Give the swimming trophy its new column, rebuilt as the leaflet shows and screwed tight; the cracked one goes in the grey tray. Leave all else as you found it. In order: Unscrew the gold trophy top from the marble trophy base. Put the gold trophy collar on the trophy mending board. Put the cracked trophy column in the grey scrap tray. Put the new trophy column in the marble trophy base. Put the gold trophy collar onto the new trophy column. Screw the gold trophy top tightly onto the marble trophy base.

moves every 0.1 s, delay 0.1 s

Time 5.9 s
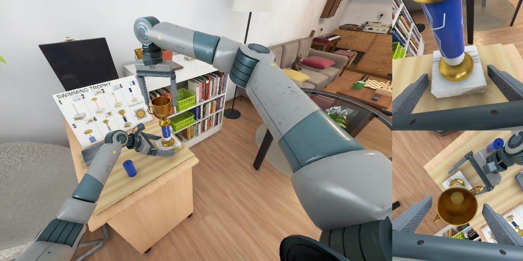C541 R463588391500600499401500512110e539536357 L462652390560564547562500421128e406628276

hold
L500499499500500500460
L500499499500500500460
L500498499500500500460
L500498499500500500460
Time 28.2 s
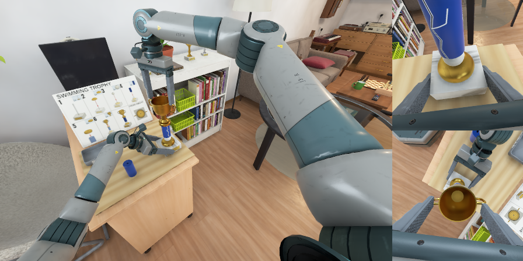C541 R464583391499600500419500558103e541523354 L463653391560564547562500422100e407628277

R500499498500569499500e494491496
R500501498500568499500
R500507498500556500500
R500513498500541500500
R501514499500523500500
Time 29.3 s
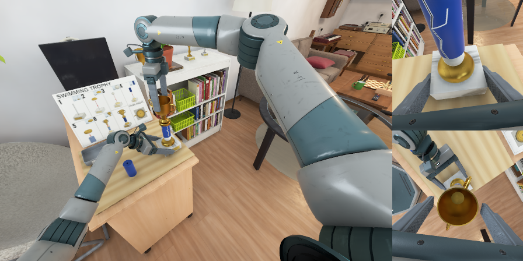C541 R464587391500600500511500599103e540521353 L463653391560564548562500422100e407628277

R500499498500500500460
R500499498500500500490
R500499498500496500490
R500499498500488500490
R501499498500473500500
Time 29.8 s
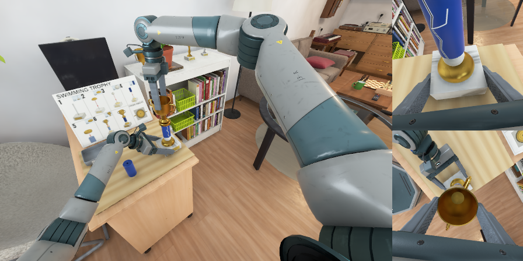C541 R464587391500600500509500600080e540521353 L463653391560564547562500422100e407628277

R501499498500455500500
R501499498500441500500
R500499498500434501500
R500499498500432501500
R500499498500431501500
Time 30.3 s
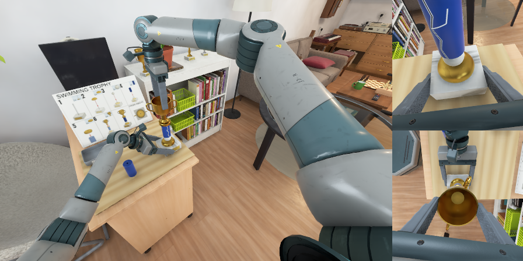C541 R464587391500600499443501582081e540523354 L463653390560564547562500422100e407628277

R500499499500431501500
R500499499500430501500
R500499499500430501500
R500499499500430501500
R500499499500431502500
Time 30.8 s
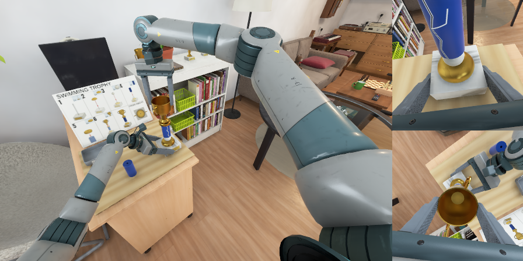C541 R464587391501600499400501496081e540527355 L463653391560564547562500422100e407628277

R500499499500431502500e498506502
R500499498500431502500
R500499498500431502500
R499499498500431502500
R499499498499430502500
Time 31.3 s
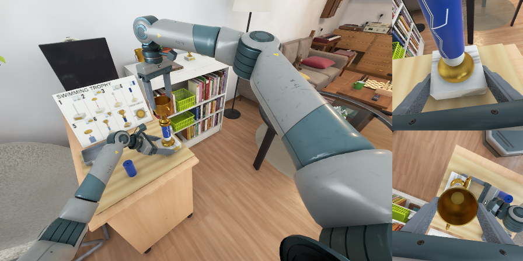C541 R464587391501600500440501420081e540529355 L463653391560564547562500422100e407628277

R499499498499430502500
R499499498499430502500
R500499498499431502500
R500499498499431501500
R500499498499431501500
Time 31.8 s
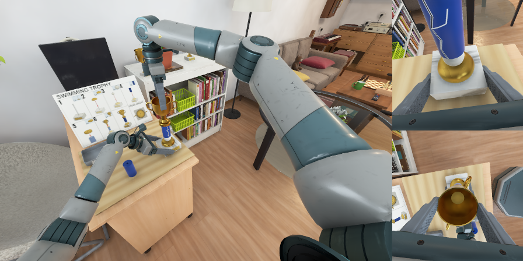C541 R464587391500600501535501406081e541532356 L463653390560564547562500422100e407628277

R500500498499430500500
R500500498499430500500
R500500498499430500500
R500500498499431500500
R500500498500431500500
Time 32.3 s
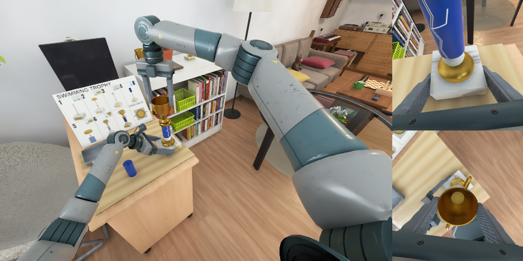C541 R464587391500600500599500488081e541534356 L463653391560564547562500422100e407628277

R500500498500431500500
R500500498500430500500
R500500498500438500500
R500500498500451501500
R500500498500469501522
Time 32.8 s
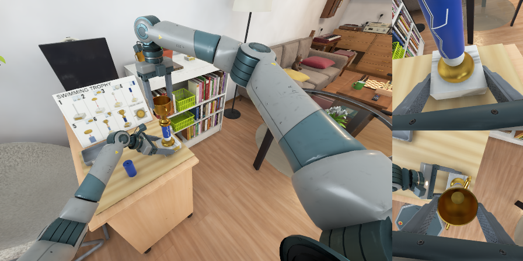C541 R464587391500600500567500574081e540536357 L463653391560565547562500421100e407628277

R500500498500484501500
hold
R501499499500498500500
hold
hold
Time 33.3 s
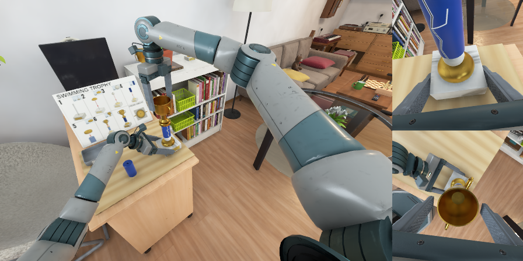C541 R464588391500600499550501587103e540536357 L463653390560564547562500422100e407628277

hold
R500490498500508500500
R500482498500517500500e494489497
R500482498500535500500e494487497
R501488499500551500500
R501496499500563500500
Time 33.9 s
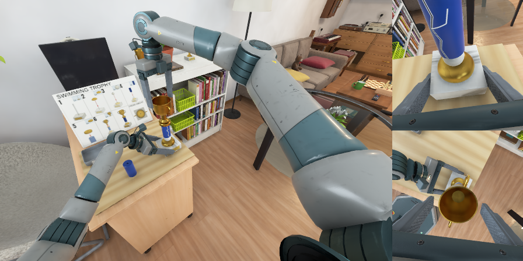C541 R464584391500600499564501577103e540533356 L463653390560564547562500422100e407628277

R501498499500567500500
R500499499500569499500
R500498499500569499500
R500499498499569499500
R500499498500569500500
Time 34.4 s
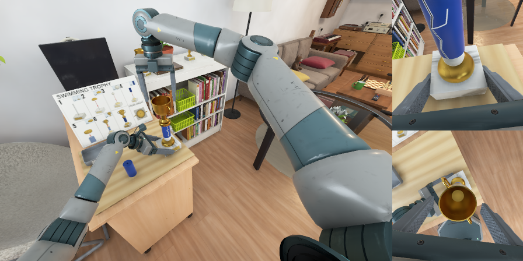C541 R464583391500600500600500495103e540531356 L463653391560565547562500422100e407628277

R501499498500569500500
R501499498500569500500
R501499499500569500500e499494498
R500499499500569500500
R500498499500569500500
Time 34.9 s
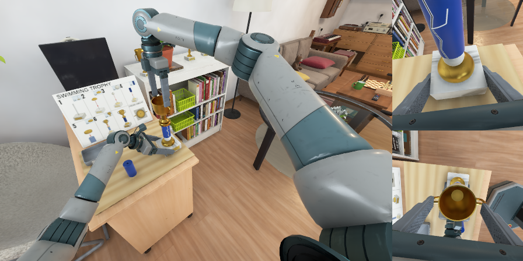C541 R464583391500600499551500414103e540530355 L463653391560564547562500422100e407628277

R500498498499569500500
R500499498499569500500
R501499499500569500500
R501499499500569499500
R501499499500569499500
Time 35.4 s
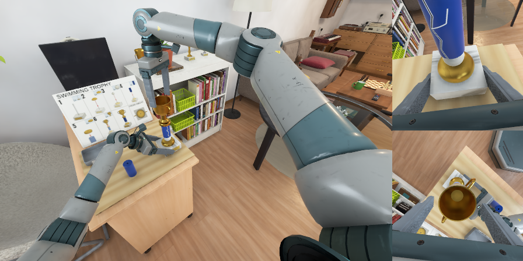C541 R464583391500600499456499410103e540527355 L463653391560564547562500422100e407628277

R500499498500569499500
R500499498500569500500
R500498498500569500500
R500498499500569500500
R501499499500569499500
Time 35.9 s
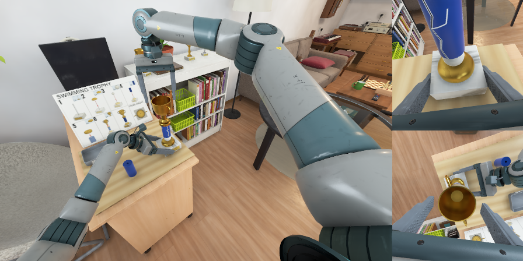C541 R464583391500600500401500487103e540525354 L463653391560564547562500422100e407628277

R500499498500569499500e495491496
R500499498500569500500
R500498498500569500500
R501499499499569500500
R501500499499567500500
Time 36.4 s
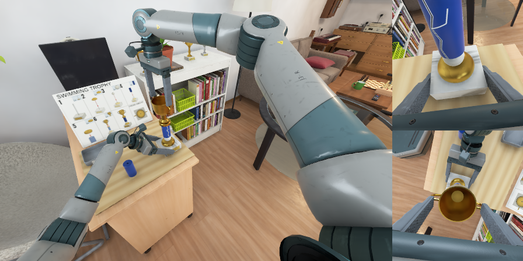C541 R464583391500600500435500576103e540521353 L463653391560564547562500422100e407628277

R500508499499555500500
R500514498500540499500
R500513498500523500500
R501508498
hold
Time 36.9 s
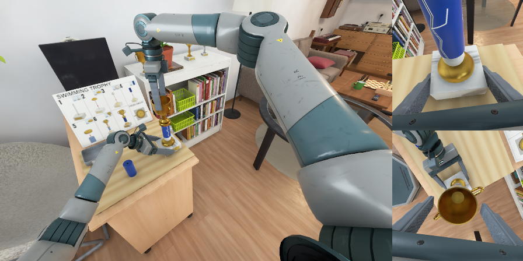C541 R464586391500600499502501600103e540520353 L463653391560564547562500422100e407628277

hold
hold
R500499498500500500460
R500499498500500500460
R500499499500500500460
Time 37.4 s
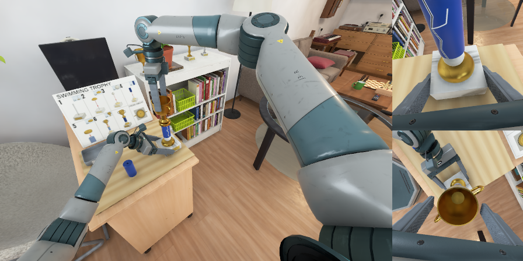C541 R464587391500600499505501600088e541520353 L463653391560564547562500422100e407628277

R500499498500500500490
R500499498500498500490
R500499498500492500490
R500499498500482500500
R500499498500464500500
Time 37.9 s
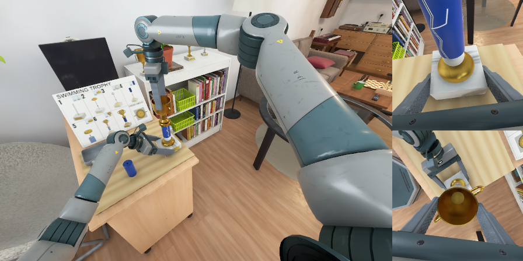C541 R464587391500600499501501600080e540520353 L463653391560564547562500422100e407628277

R500499498501447500500
R500499498501435500500
R500499498501431501500
R500499499501430501500
R500499499501430501500
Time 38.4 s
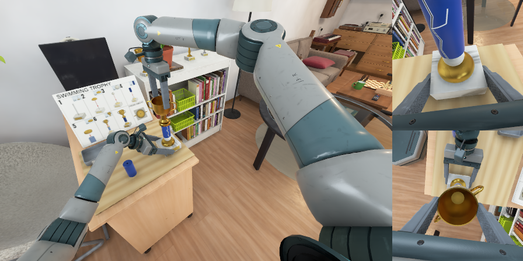C541 R464587391500600499430501571080e540523354 L463653390560564547562500422100e407628276

R500499499501429501500
R500499498500429502500
R500499498500429502500
R500499498500430502500
R500499498500430502500
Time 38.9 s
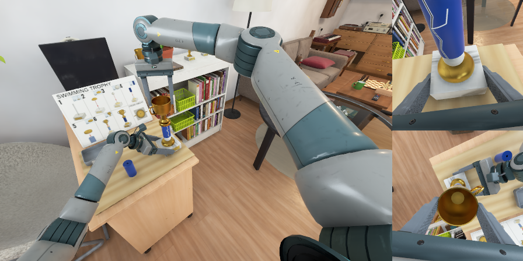C541 R464587391501600499402501478080e540527355 L463653390560564547562500422100e407628277

R500499498500430502500e500507502
R500499498499429502500
R500499498499429502500
R500499498499429502500
R500499498499430502500
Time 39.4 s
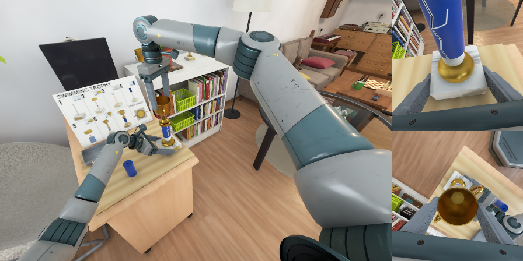C541 R464587391501600501467501406080e540529355 L463653390560564547562500422100e407628277

R500499498499430502500
R500499498498430501500
R500499498499429501500
R500499498499429500500
R500499498499429500500
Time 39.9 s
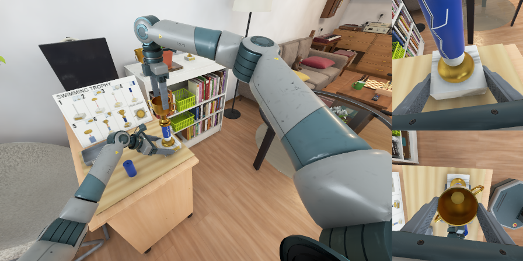C541 R464587391500600501554501416080e541532356 L463653390560564547562500422100e407628277

R500499498499430500500
R500499498499430500500
R500500498499430500500
R500500498500429500500
R500499498500432500500e496502499
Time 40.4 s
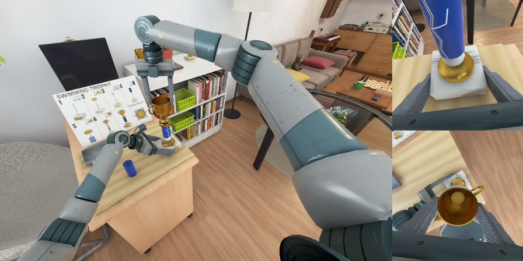C541 R464587391500600500600500501080e541534356 L463653391560564547562500422100e407628277

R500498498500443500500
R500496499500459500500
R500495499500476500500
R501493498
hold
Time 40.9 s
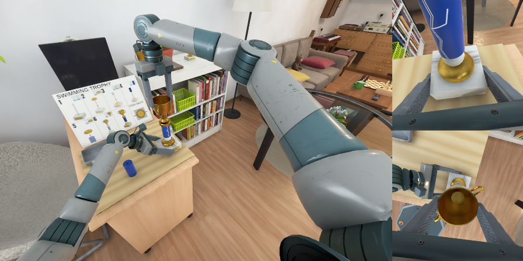C541 R464586391500600499572500570080e540534356 L463653390560564547562500422100e407628277

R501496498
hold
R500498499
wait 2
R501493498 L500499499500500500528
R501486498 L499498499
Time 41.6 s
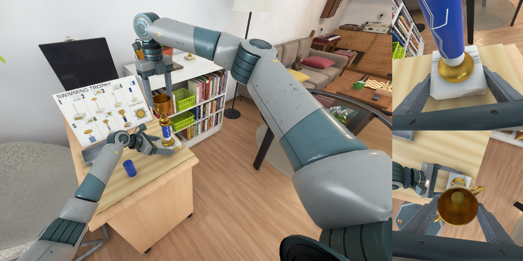C541 R464585391500600499571500571080e540533356 L463653390560564547562500422100e407628277

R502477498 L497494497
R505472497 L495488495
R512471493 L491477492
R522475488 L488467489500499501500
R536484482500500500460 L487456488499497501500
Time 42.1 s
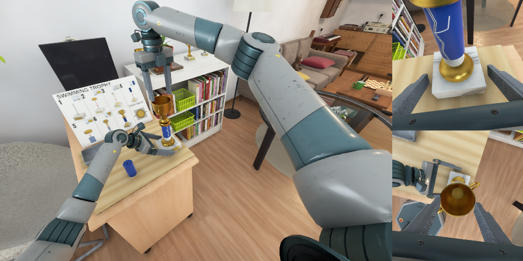C541 R465578391500600499571501571074e540529355 L462651390560564547562500422128e405628276

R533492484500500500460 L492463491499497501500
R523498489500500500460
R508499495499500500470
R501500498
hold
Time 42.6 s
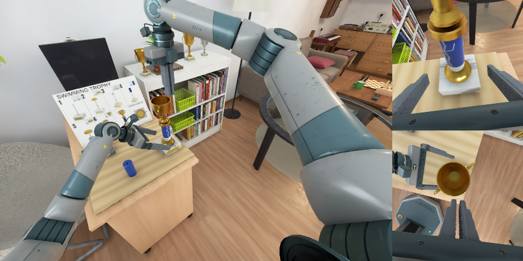C541 R475573386500600500571500571007e552528356 L458638387558565549565500424128e400625277

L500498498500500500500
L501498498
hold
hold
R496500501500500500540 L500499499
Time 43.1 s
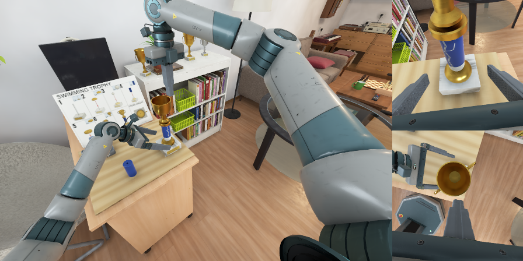C541 R475574386500600499571501571000e552528356 L458638387558566549565500424128e400625277

R491502503500500500540
R486504505501500500540
R482505507501500500540
R479506509501500500540
R478506509501500500535
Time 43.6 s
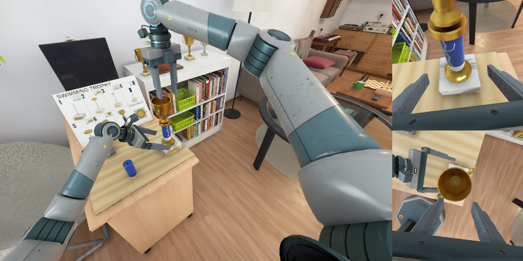C541 R472575387500600499571501571061e548528356 L458638387558566549565500424128e400625277

R481505508
R485504506
R491502503
hold
hold
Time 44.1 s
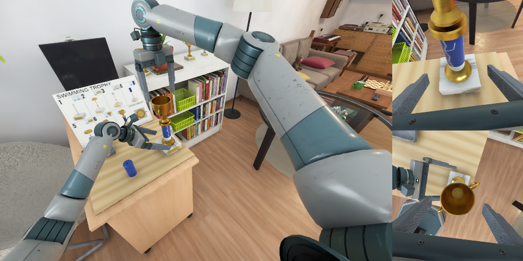C541 R464577391500600500571500571110e539529355 L458638387558566549565500424128e400625277

R500499499
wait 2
R500503499
R500508499
R500517498
R501523498
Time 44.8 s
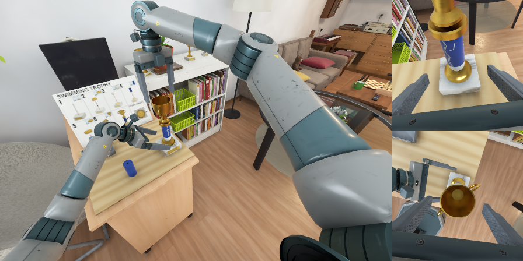C541 R464578391500600500571500571110e539530355 L458638387558566549565500424128e400625277

R501523498500499500500
R501517499
R500509499
R500504499
hold
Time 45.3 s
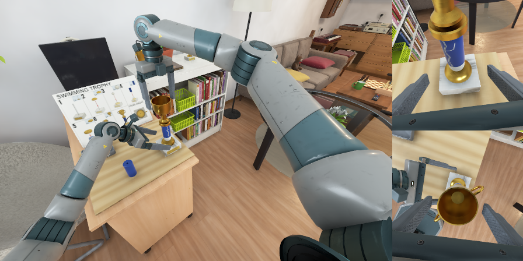C541 R464587391500600500570500571110e540534356 L458638387558566549564500424128e400625277

hold
R501499499500500500460
R501499498500500500460
R501499498500500500460
R500499498500500500490
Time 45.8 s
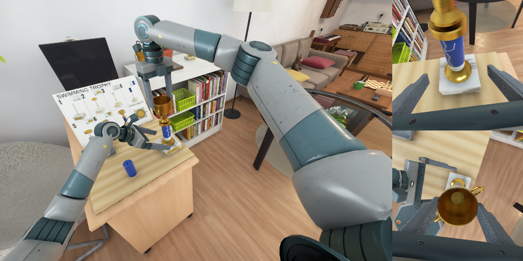C541 R464587391500600500570500571080e540535356 L458638387558566549565500424128e400625277

R500499498500498500490
R500498498500494500490
R500497498500491500500
R501496499500489500500
R501494499500492500500
R501493499
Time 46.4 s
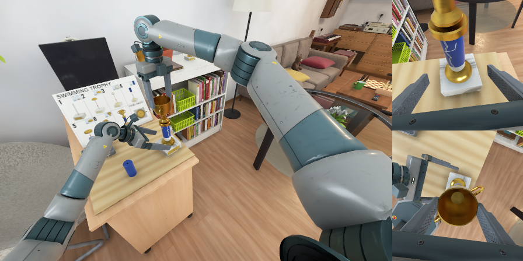C541 R464587391500600500563500577080e540535356 L458638387558566549565500424128e400625277

R500492498
R500492498
hold
hold
hold
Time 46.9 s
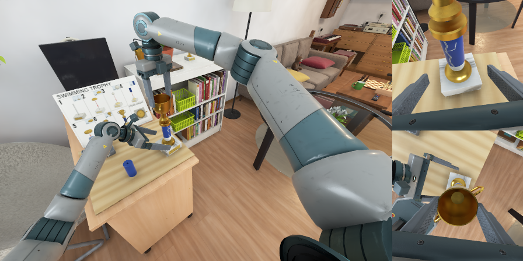C541 R464585391500600500561500579080e540534357 L458638387558566549565500424128e400625277

hold
R501493498
R501486498
R502477498
R505472496 L500498499
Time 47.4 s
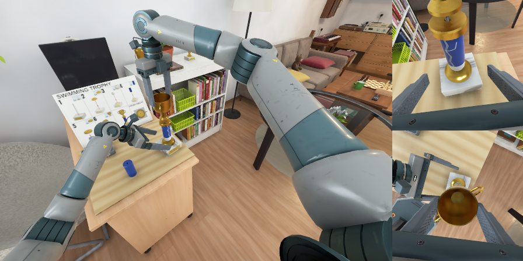C541 R464584391500600500561500579080e540533356 L458638387558566549564500424128e400625277

R512471493 L501493499500498500500
R522474488500501500500 L501485499499497501500
R537483482500502500500 L503471499498493502500
R550492477500503500500e552497503 L504457499497490503500
R558499473500504500500e565493499 L506445499496487504500
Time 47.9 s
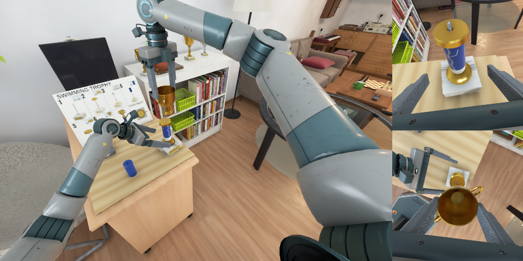C541 R472574387500600501562499578080e546528356 L458632387555567550568500427128e400623278

R562503471499504500500e567494496 L506438499495485505462
R562504470499504500500e566498493 L506438498495485505500
R562505470498504500500e565504491 L504442498495486504500
R562506470 L503454498496489503500
R561505471499504499500 L502468498497492502500
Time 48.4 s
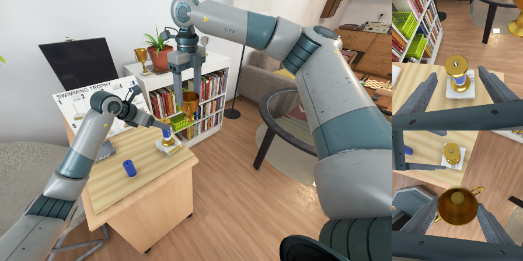C541 R496575376499600501567500574080e574526354 L460609386540573555581500442090e401612288

R558504472499503499500 L501482498
R552504474499503499500
R540503479499502499500
R528502485499502499500
R515500491
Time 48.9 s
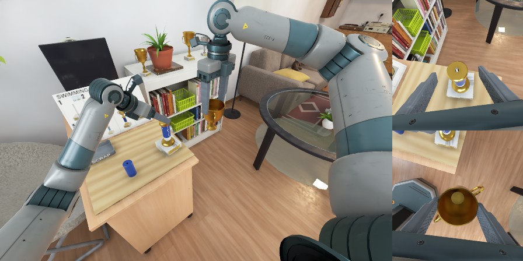C541 R518577367500600500570500572080e597530348 L461603386536575556584500446090e402606293

hold
R501499498500500500500
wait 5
R499498498 L499499498
hold
hold
L501503501500500500492
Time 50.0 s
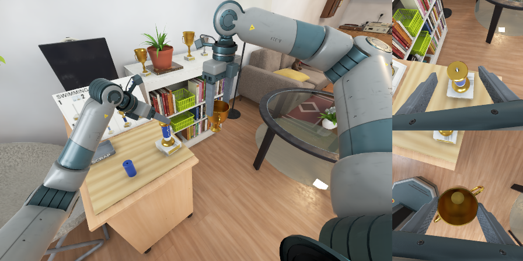C541 R520578365500600500570500571080e600531347 L460603386536575556584500446090e402606293

R499498499 L504508505
L507516511500499501500
L510522516
L509522515e515508501
L508517512501500500500
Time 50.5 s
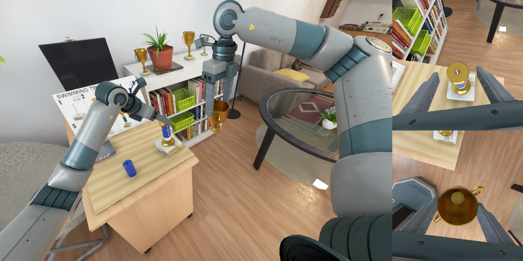C541 R520578365500600500570500571080e600531347 L462607390535575556585500447082e405607293

L504510506
L502504502
hold
hold
L500499499500500500460
